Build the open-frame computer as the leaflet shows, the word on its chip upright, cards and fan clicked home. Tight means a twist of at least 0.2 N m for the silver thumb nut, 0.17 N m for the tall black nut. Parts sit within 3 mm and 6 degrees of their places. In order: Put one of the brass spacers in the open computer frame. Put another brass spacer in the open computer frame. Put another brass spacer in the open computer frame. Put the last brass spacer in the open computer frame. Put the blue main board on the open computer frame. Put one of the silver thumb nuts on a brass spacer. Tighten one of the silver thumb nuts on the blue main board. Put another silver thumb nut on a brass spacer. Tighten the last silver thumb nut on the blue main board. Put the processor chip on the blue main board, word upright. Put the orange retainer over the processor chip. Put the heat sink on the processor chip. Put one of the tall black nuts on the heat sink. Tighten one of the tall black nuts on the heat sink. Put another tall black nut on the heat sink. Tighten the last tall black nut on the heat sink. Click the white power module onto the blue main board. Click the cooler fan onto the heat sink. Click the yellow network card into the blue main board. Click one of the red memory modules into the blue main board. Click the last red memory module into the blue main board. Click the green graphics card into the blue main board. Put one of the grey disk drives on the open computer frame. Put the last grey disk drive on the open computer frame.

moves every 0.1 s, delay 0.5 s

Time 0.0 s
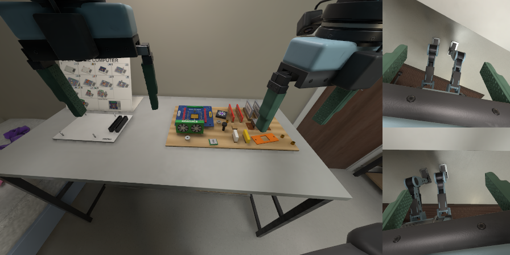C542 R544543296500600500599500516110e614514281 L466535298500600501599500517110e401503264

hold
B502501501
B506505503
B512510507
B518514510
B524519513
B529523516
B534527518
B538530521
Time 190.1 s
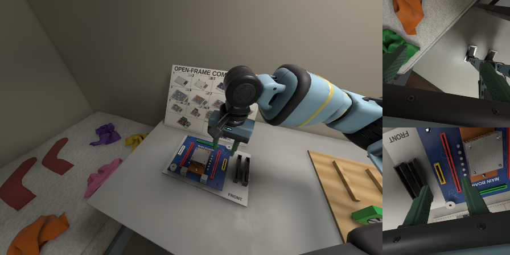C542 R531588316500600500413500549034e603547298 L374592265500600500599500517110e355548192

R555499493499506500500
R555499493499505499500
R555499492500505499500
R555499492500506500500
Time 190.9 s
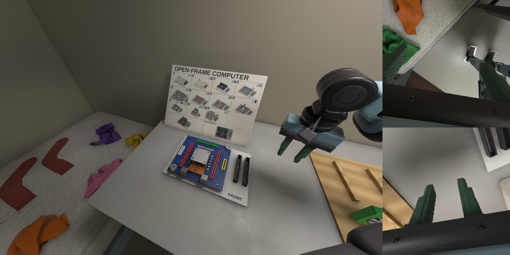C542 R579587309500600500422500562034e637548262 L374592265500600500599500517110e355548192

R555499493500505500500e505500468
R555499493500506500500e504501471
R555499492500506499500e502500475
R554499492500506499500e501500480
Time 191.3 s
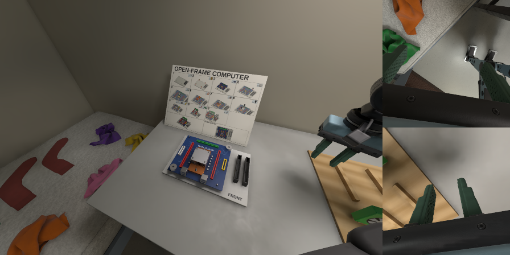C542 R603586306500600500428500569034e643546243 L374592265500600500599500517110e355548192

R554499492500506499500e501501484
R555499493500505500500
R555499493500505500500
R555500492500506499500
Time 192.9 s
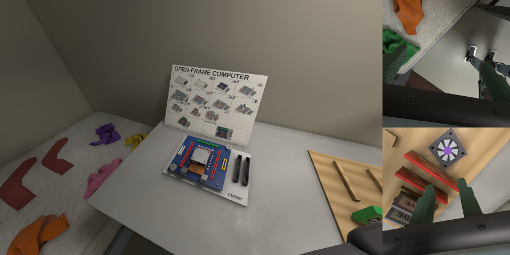C542 R692588292500600500456500590034e645546234 L374592265500600500599500517110e355548192

hold
B500499500
B498497500
B495492500
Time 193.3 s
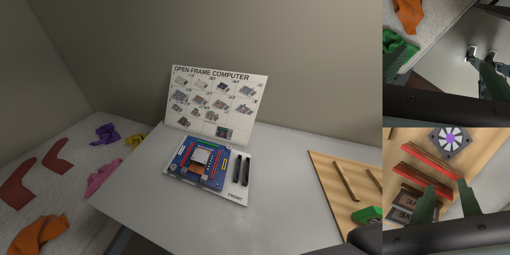C542 R695591292500600500460500591034e644546235 L374592265500600500599500517110e355548192

B491486500
B487480500
B484475500
B482471500
B481468500
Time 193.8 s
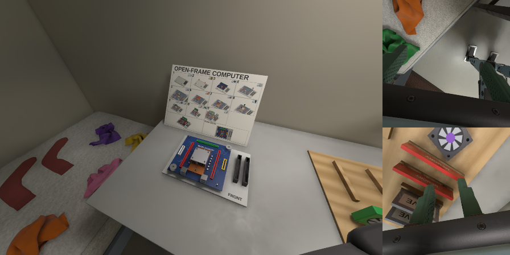C542 R695590292501600500460500591034e646546235 L374592265500600500599500517110e356548191

B479466500
B478464500
B478464500
B479466500
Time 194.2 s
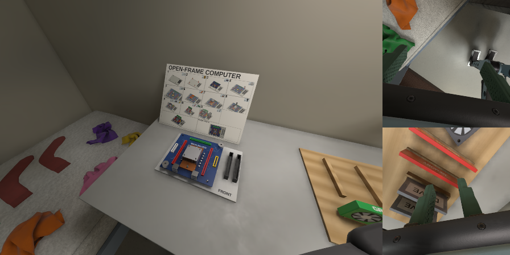C542 R695591292501600500460500591034e647546234 L374592265500600500599500517110e357548191

B480468500
B482471500
B485475501
B488480501
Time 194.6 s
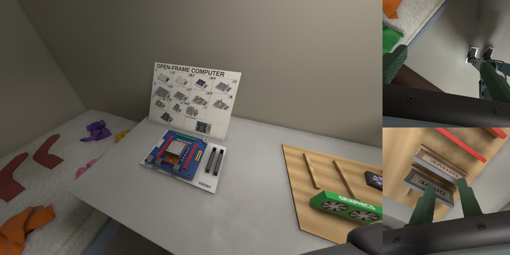C542 R695591292500600500460500591034e647546235 L374592265500600500599500517110e357548191

B491485500
B494490499
hold
hold
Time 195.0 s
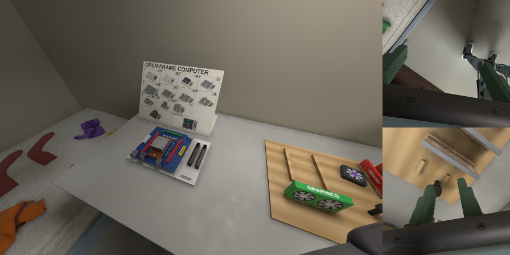C542 R695591292500600500460500591034e646546235 L374592265500600500599500517110e356548191

hold
hold
hold
hold
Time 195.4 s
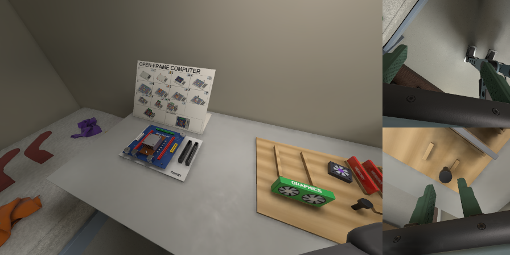C542 R695591292500600500459500591034e644546236 L374592265500600500599500517110e354548192

hold
hold
R500505500
R500510500
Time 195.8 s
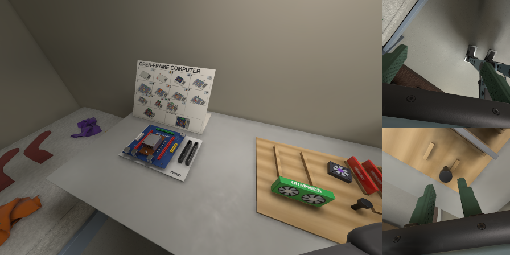C542 R695591292500600500459500591034e645546235 L374592265500600500599500517110e355548192

R501512500
R500511500
R500509500
R500507499
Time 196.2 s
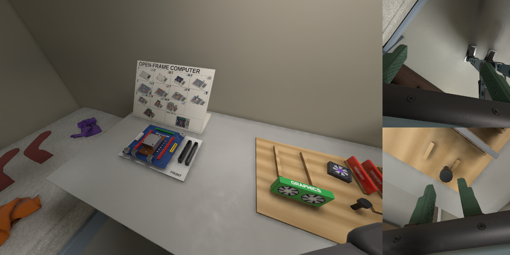C542 R695591292500600500459500591034e645546235 L374592265500600500599500517110e355548192

R500504500
R500502500
R500502500
hold
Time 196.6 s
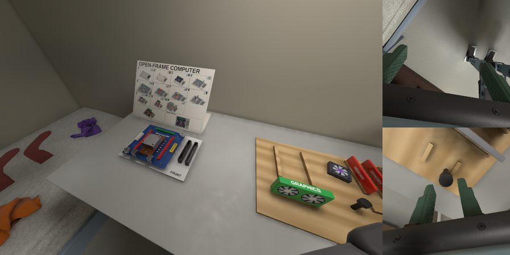C542 R695596292500600500460500591034e645546235 L374592265500600500599500517110e355548192

hold
hold
R501504501500499500500
R501509501500497500500
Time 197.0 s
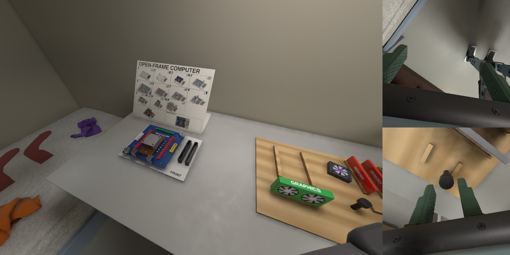C542 R695598292500600500460500591034e645547234 L374592265500600500599500517110e355548192

R501513500500497500500
R501514499
R501512500
R500509500
hold
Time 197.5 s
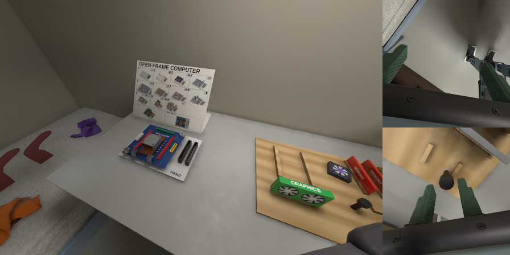C542 R696599292500600500458500591034e645547235 L374592265500600500599500517110e355548192

hold
hold
R500500500500500500485
hold
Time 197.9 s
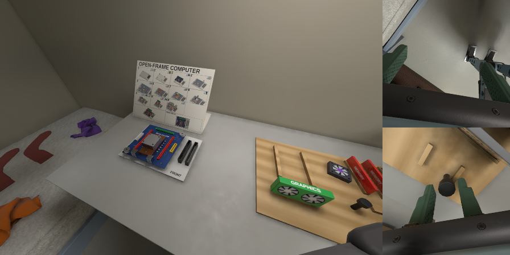C542 R696604292500600500457500590034e645547235 L374592265500600500599500517110e355548192

hold
hold
hold
R500500500500500500495
